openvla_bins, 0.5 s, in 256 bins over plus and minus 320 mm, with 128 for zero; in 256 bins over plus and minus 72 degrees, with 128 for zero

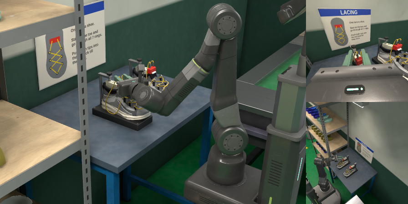R -123 -92 1733, -50 -37 78, 86 -20 46, 26. Base. Camera 859, 3 -90 -44

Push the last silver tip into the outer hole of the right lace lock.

134 128 117 128 128 128 61 128 128 128
